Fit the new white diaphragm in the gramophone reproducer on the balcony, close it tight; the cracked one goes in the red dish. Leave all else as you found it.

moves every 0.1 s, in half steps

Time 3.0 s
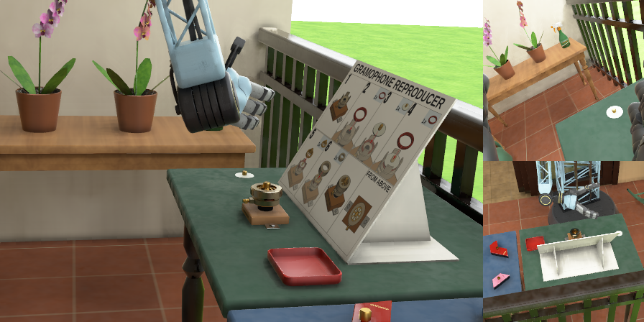C514 R493554602504507600590543494152t500408676i530590678m500590678r470590678e447442538

hold
R505496503
R512492505497504499500
R521486508493508498500
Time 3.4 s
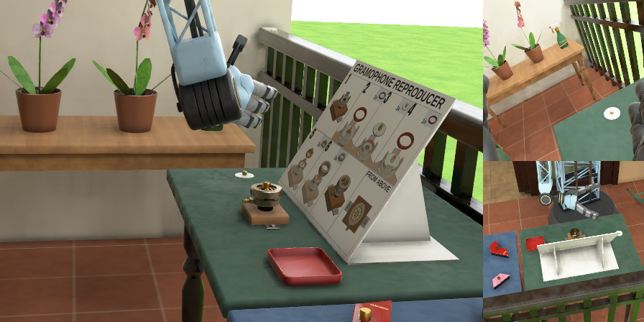C514 R495553602506509599590543491152t500408676i530590678m500590678r470590678e447441538

R531480511489512497500
R542476512482514497500
R553472508476518497500
R555470501472522498500
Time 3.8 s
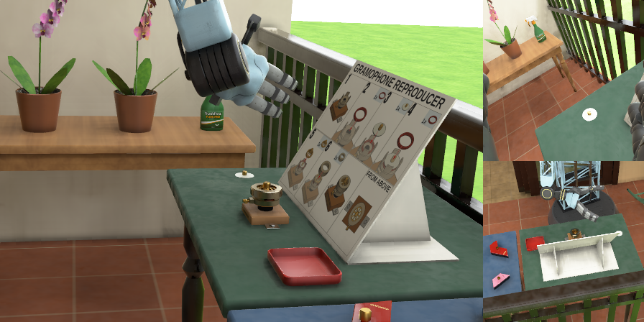C514 R506548604517522596589539475152t500408676i530590678m500590678r470590678e442432545

R553470495470522499500
R551474490469522502500
R549476484468522504500
R546478479468522504500
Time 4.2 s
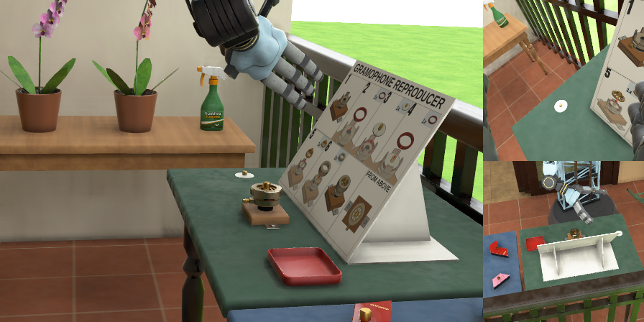C514 R517543601530543585583533454152t500408676i530590678m500590678r470590678e433419555

R542478474468522504500
R538480467468524506500
R535480466469524508500
R534480462470526510500
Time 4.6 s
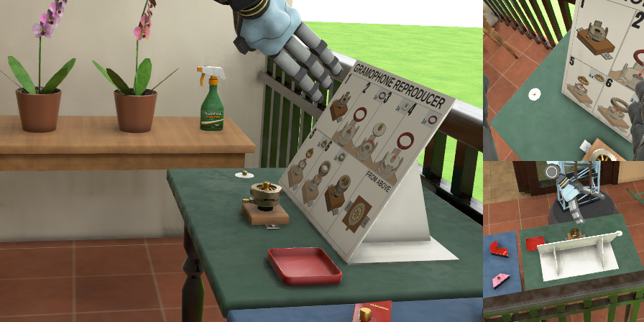C514 R524539595539559570573526437152t500408676i530590678m500590678r470590678e425410565

R535480457468528510500
R535480451468534512500
R536478449469542514500
R535480453473546513500
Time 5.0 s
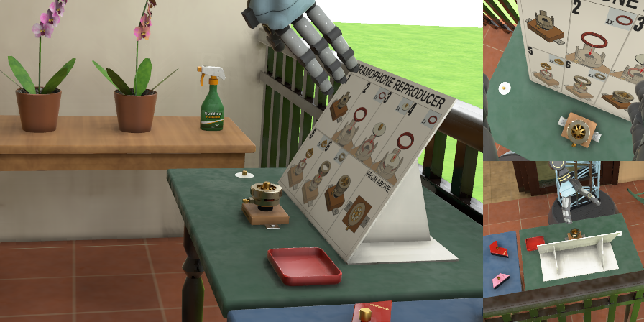C514 R533535583548578541549515414152t500408676i530590678m500590678r470590678e418404575

R532482462480546509500
R528486470483546506500
R521490474485542505500
R508494485487536506500
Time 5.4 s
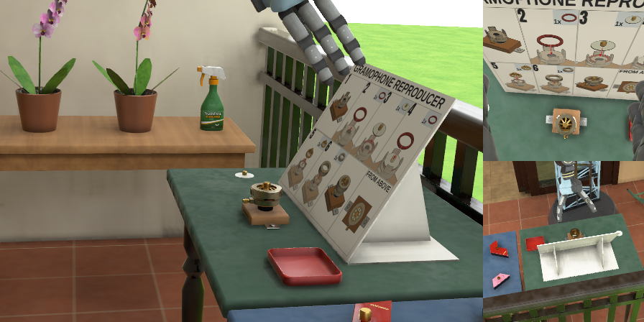C514 R538532576553583516520507402152t500408676i530590678m500590678r470590678e414401585

R497496490490532509500e493496549
R493498492490530509500e494498548
R495498491490528509500e499502555
R491500497493524511500e501504554
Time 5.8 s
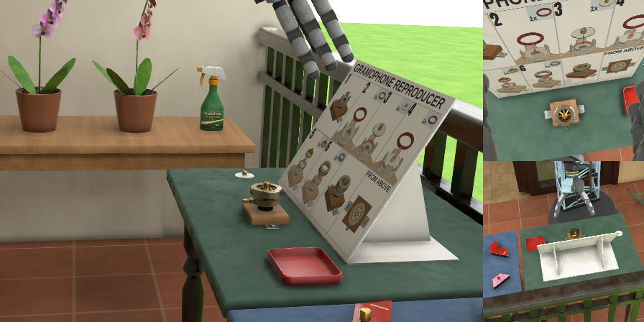C514 R537531574550587501498502400152t500408676i530590678m500590678r470590678e413401595

R486500502495518510500
R489500504496510508500
R494502502
hold
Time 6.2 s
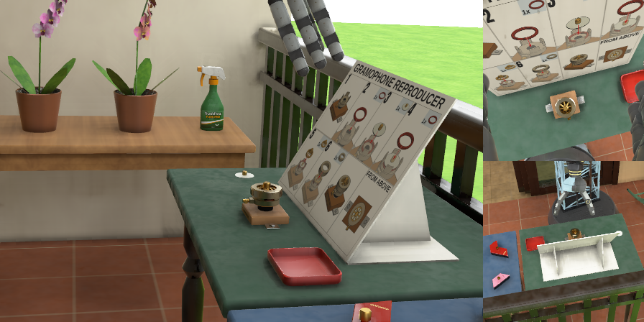C514 R535531574546589497492500400152t500408676i530590678m500590678r470590678e413401602

hold
R498506501501504502500i500499500
R496512501503508503500t500504500i500496500m500496500r500496500
R494520500508512504500t500507500i500493500m500493500r500493500
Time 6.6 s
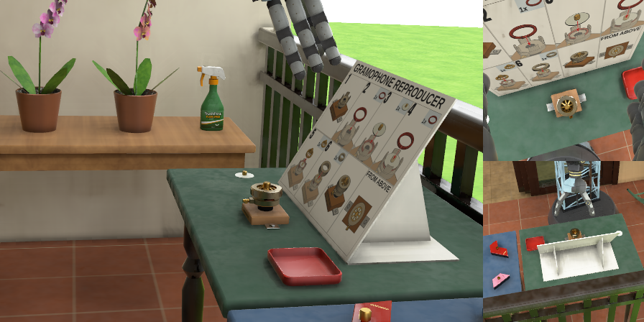C514 R535533574545589496488502401152t500410676i530587678m500588678r470588678e414402603

R491526497512518505500t500510500i500491500m500490500r500490500
R486534496515526508500t500510500i500490500m500490500r500490500
R484542497520536508500t500509500i500490500m500490500r500490500
R482550497523548514500t500508499i500489499m500490499r500490499
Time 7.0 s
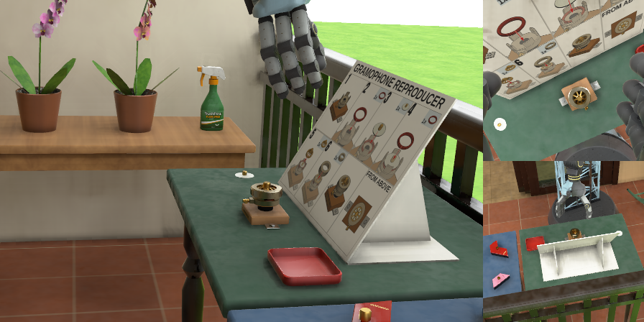C514 R531541574539592499465513407130t500422677i530574679m500574679r470574679e418404604

R480556498526558517500t500507499i500490499m500490499r500490499
R480556498525562519500t500506500i500490500m500490500r500490500
R480556498523566520500t500507500i500490500m500489500r500489500
R480556498521568520500t500508500i500489500m500489500r500489500
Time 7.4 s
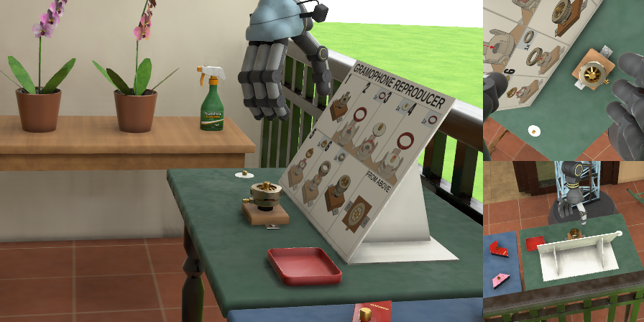C514 R527551573528596501429521432112t500428676i530563678m500563678r470563678e428411611

R482558497517568520500t500509500i500488500m500488500r500488500
R482556497513568521500t500509500i500488500m500489500r500489500
R480558498511570522500t500509499i500488500m500488500r500488500
R480560498507568521500t500510500i500495500m500495500r500495500
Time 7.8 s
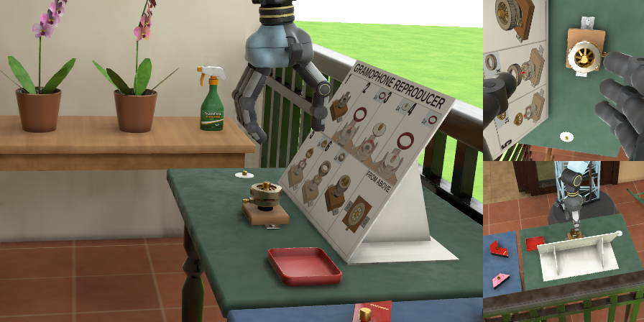C514 R522566573511599502402511486086t500439676i530547678m500548678r470548678e439422620

R480562496504564518500t500510500i500496500m500495500r500495500
R482558497501556516500t500511500i500498500
R484552497500546513500t500510500
R487544498499530509500t500505500i500495500m500496500r500496500
